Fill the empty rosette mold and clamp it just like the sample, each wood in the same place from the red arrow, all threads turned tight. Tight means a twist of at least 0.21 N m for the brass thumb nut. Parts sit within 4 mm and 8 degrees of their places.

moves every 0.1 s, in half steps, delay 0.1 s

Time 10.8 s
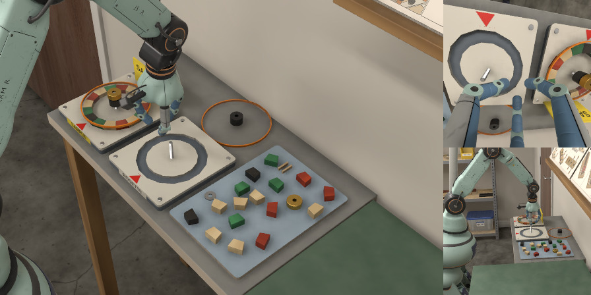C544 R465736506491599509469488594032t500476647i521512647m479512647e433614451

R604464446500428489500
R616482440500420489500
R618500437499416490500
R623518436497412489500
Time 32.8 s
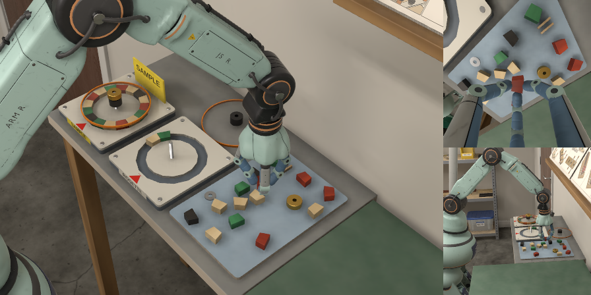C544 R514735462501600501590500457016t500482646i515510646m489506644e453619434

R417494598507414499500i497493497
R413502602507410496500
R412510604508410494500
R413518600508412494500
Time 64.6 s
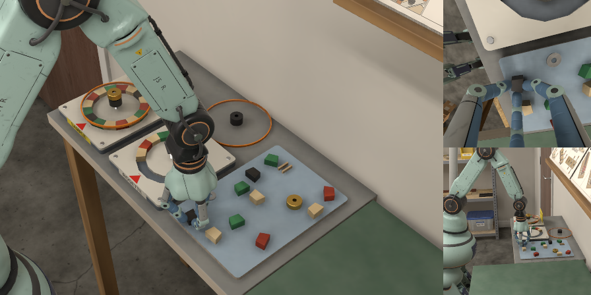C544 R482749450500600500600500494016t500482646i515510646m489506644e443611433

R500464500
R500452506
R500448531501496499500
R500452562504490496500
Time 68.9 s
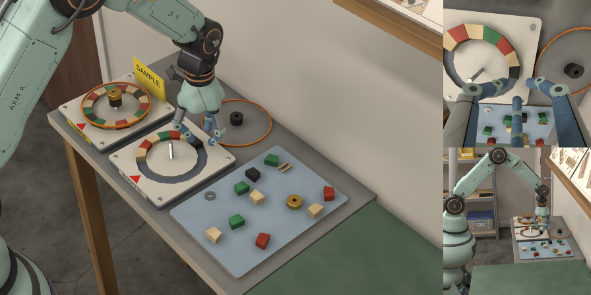C544 R488741501504600498596497526034t500475646i522513647m479512647e442622454

R583498478487472473500
R589504475483470472500
R590508477481470470500
R588512477480472472500
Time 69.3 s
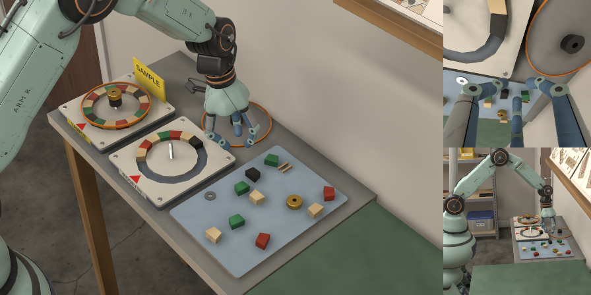C544 R507741496523597491587484547035t500475646i522513647m478513646e445624454

R580514478480474475500
R564512484484478482500
R541508490490486487500
R520504494494494492500
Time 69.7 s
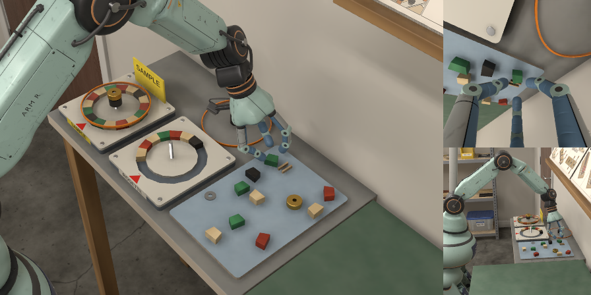C544 R523743491540590485574478564035t500475646i522513647m478513646e450629456

R507502499
hold
R500500500
hold
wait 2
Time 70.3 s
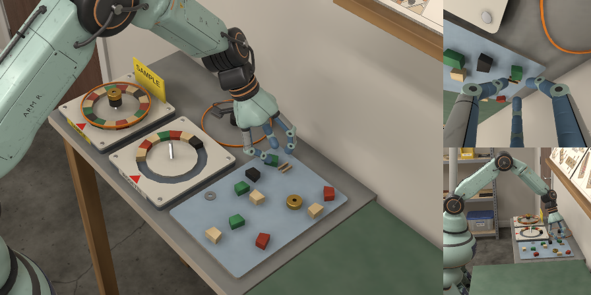C544 R525743491543589484573477565035t500475646i522513647m478513646e450631457

R499510499
R499518499i499499500m501500500
R500522500t500504499i494497498m505497498
R499520501t500504500i496498500m504498500
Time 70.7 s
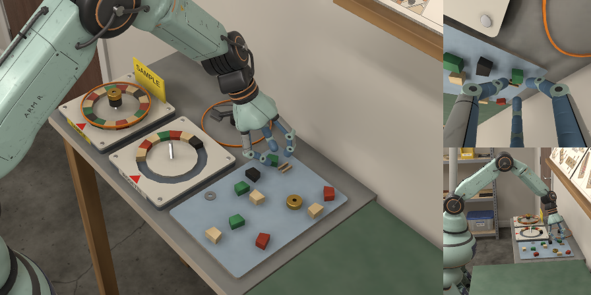C544 R524746491543589484573477565034t500475646i522512647m478513646e451632457

R500512500t500504500
R500506500t500501500i498499500m501499500
Rt500505498i493496497m506496497
Rt500501500i498498499m502499499
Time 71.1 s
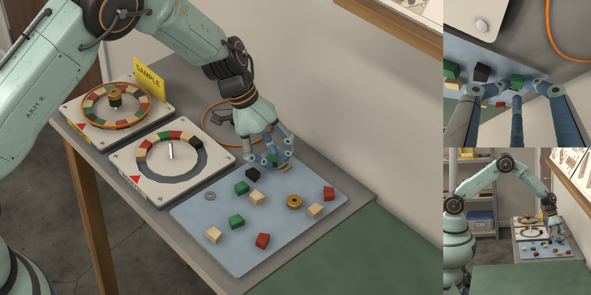C544 R524748491543589484573477565026t500479646i517510646m482510646e452633458

Rt500504499i495497498m505497499
Rm503498499
Rt500505498i496496498m504498499
Ri496496498
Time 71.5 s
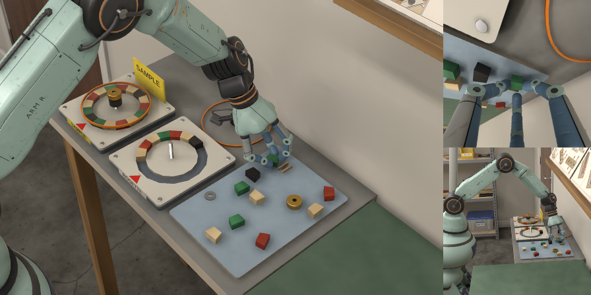C544 R524748491543589484573477565019t500480646i514510645m487507644e452633458

hold
Rt500504499i496495498
Ri497495498
R500498500
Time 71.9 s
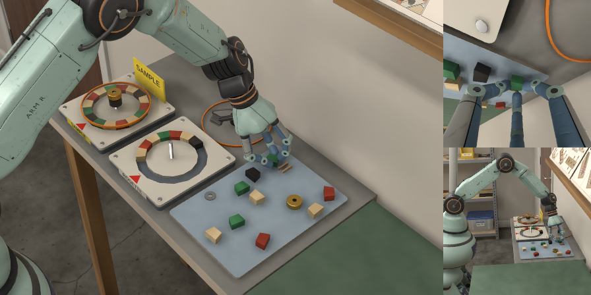C544 R524748491543589484573477565017t500481646i514510645m489507644e452633458

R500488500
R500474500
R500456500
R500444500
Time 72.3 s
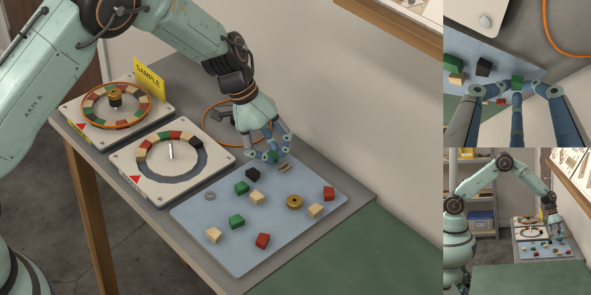C544 R524744491543589484573477565017t500481646i514510645m489507644e451632457

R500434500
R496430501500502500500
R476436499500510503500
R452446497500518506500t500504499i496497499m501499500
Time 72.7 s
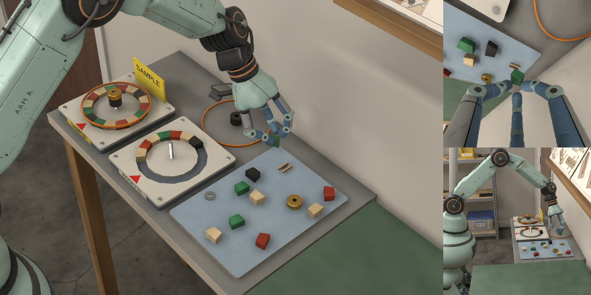C544 R523730491542589483574477564013t500483645i513507644m489507644e447625453

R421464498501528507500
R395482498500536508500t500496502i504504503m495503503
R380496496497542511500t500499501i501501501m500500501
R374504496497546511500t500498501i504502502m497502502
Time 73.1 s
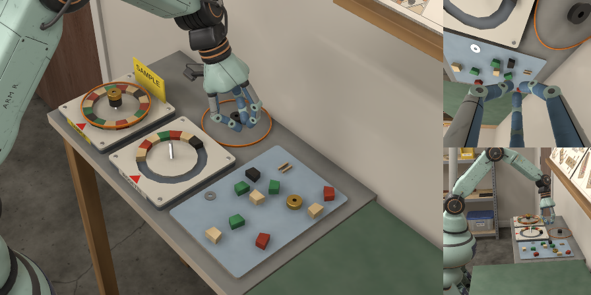C544 R504723490533591475587481546014t500484646i512507645m487507645e438617451

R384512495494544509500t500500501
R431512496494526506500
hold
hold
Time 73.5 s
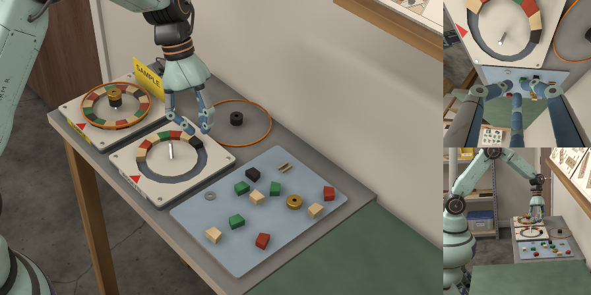C544 R485725489522592466596486524017t500483647i514508646m486508646e432615453

hold
hold
R524512487510516499500t500495500i504503501m496503501
R554524469521534498500t500492500i508505501m492505501
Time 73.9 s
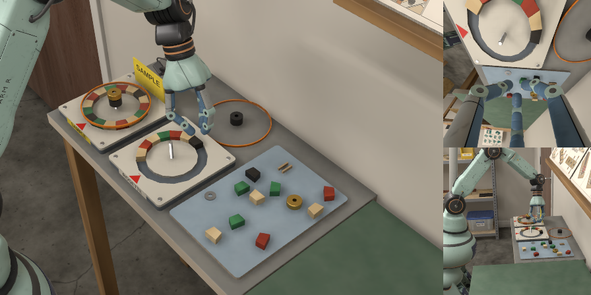C544 R486725489521592467596486523018t500483647i514508646m486508646e432615453

R586540450531554500500i507504500m493504500
R607554440537570500500t500496500
R616560434540576503500
R613558434537576505500
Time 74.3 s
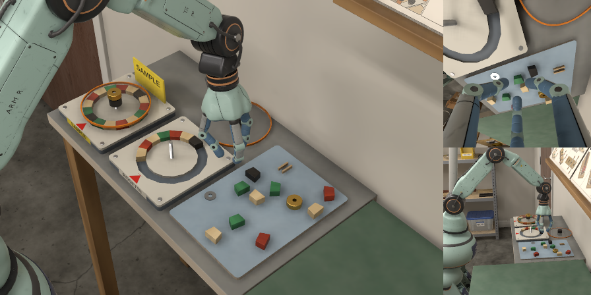C544 R505735478509598483596486476034t500475647i521512647m479512646e444619448

R594546444527562507500
R569532461518544507500
R535516481511524503500
hold
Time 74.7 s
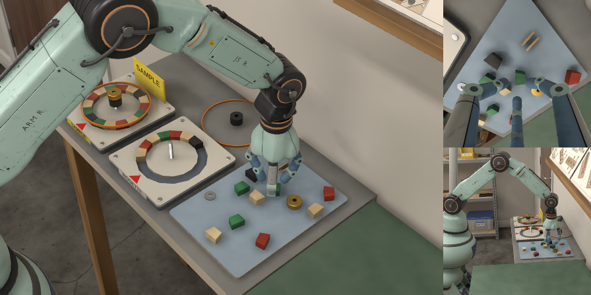C544 R522744468500600499578499437034t500475647i522513646m478513646e459628440

hold
hold
R500500500500500500500
hold
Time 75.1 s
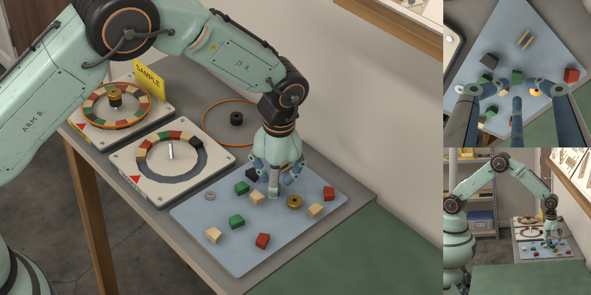C544 R523744468501600500577500436034t500475647i522513646m478513646e460629440

hold
hold
R500510500
R501518501499502501500t500501500i499500500
R501522501t500505498i495497498m505497498
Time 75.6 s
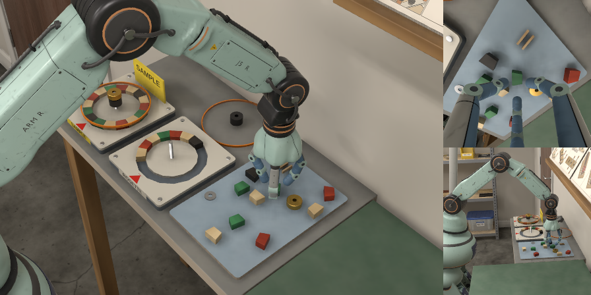C544 R523745468501600500577500436034t500475647i522513646m478513646e460629440

R500520500t500504500i496498500m504498500
R497512500t500502499i498498499m502499499
R497506500t500504498i495497498m505497498
R500502500t500501500i499500500m501500500
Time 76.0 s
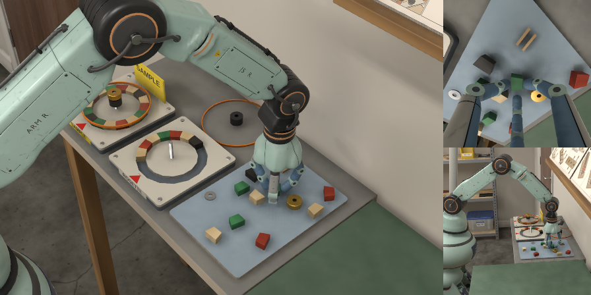C544 R523749468500600499576500436027t500479646i518511646m482511646e462631441

Rt500503499i496498499m504498499
Rt500504499i496497499m503498499
hold
Rm503498499
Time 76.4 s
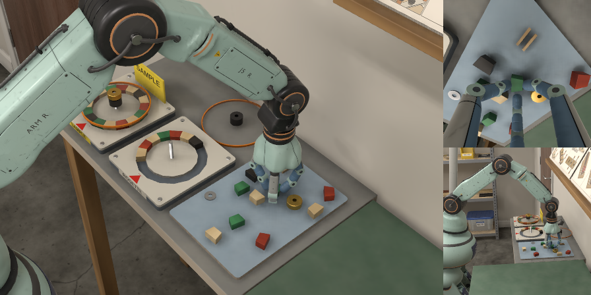C544 R523749468500600500576500436021t500481645i516510645m485509644e462631441

Ri497496498
hold
hold
R500490500t500504499
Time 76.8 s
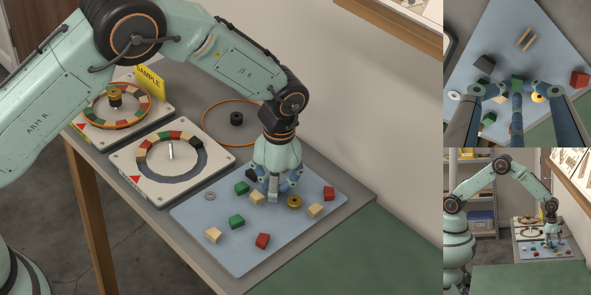C544 R523749468500600500576500436018t500481645i515510645m488507643e462631441

R500476500
R500460500
R499448501
R492442503500498500500
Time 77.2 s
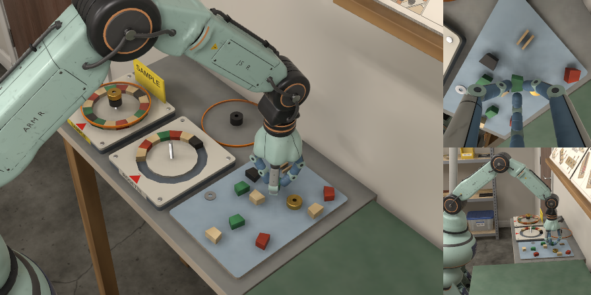C544 R523743468500600500576500436018t500482646i515510645m488507643e460629440

R477442506499494501500i497495498
R449454514499488504500
R424466523500484506500
R401482526500480506500
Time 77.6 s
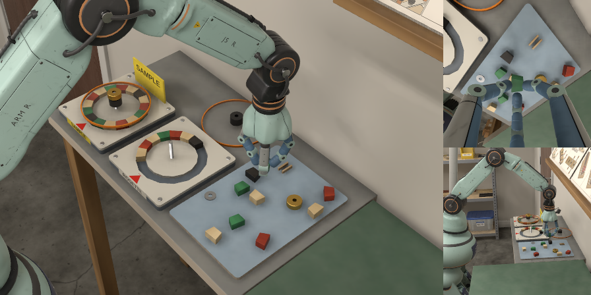C544 R515732470499600499580501441018t500482646i515510645m488507643e453621438

R388494530499476507500
R380500533500474508500
R380506533500474508500
R380514533500472508500
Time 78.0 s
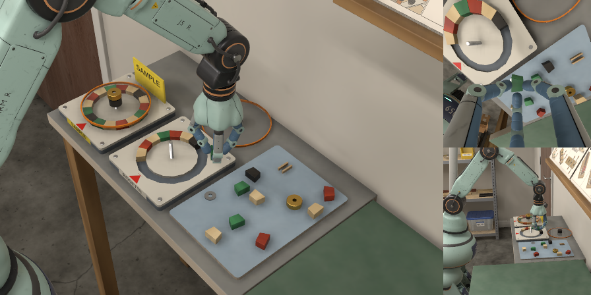C544 R490731477494600498590504456018t500482646i515510645m488507643e441613439

R381524535500474508500
R388532530501476510500
R400536527501478510500
R422536522501482507500
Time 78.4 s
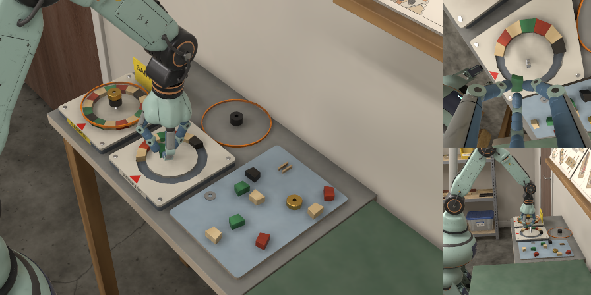C544 R465736484489599497596510474018t500482646i515510645m488507643e433610443

R446532514501488504500
R472524509
R492518503i497494498
hold
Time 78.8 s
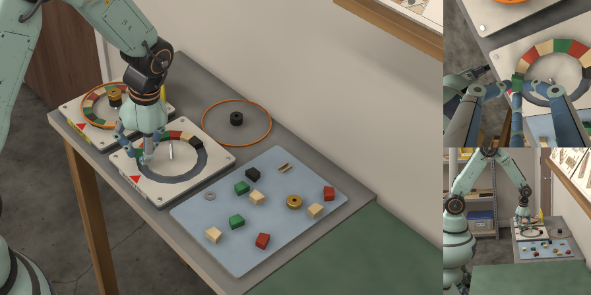C544 R455742487487599496598512482018t500482646i515510645m488507643e431611447

hold
R500500500
hold
hold
hold
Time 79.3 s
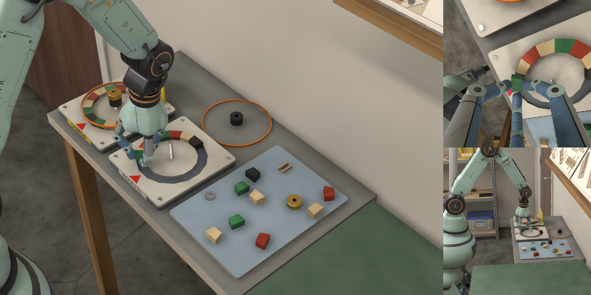C544 R455743487487599496597512481018t500481646i516509645m488507643e432612448

hold
R501502499497502500500
R501504499496504501500
R501510499497504500500
R501516499
R500516500
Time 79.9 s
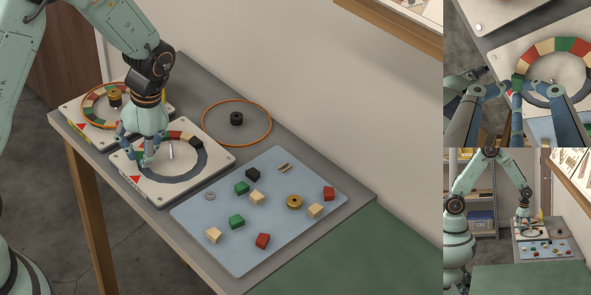C544 R455744486487599495597512479018t500481646i516509645m488507643e432612449

R500510503
R503506503
R504504501
R501504501501500493500
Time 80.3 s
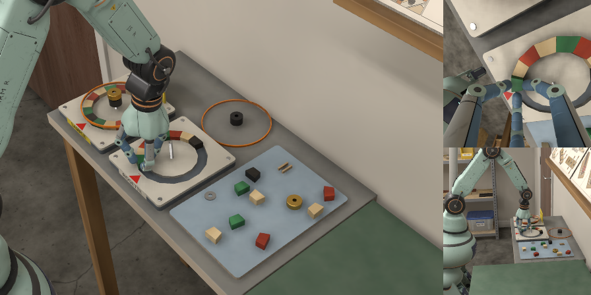C544 R455747487487599495597512479018t500481646i516509645m488507643e434614450

R497504500504500484500i498496499
R496502499506500483500t500501500i499499500
R496500499506500483500t500499500i501501500m499501500
R496502499t500497500i502501500m497502500
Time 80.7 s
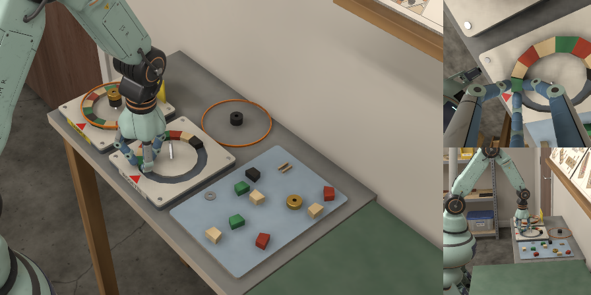C544 R455748487495600497598504479018t500481646i516509646m488507643e431612450

hold
R500500500
Rt500499500m497501501
R500498500t500499500i502501500m496502502
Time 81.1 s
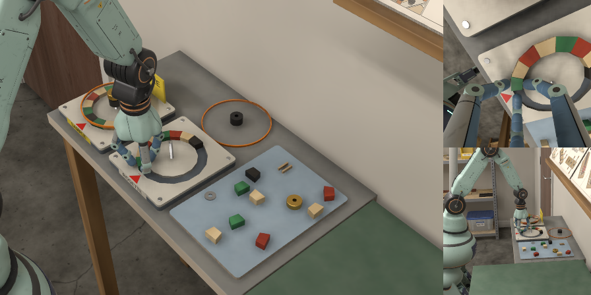C544 R455748487500600499598500479024t500478646i518510646m485509643e430612449

R500490500t500498501i502501501m496502503
R500480500t500497501i503502501m495503502
R501466499
R507456499500498500500i502501500
